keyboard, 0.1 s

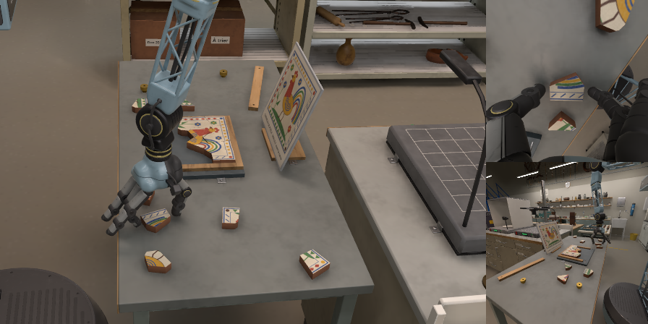R -142 982 1137, -3 100 -2, -87 -4 -49, 80, tips 0 -53 176, 30 125 157, 0 51 178, -30 116 165. Base. Camera 1013, 4 58 81, 100 -7 0

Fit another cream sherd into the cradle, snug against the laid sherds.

> f1
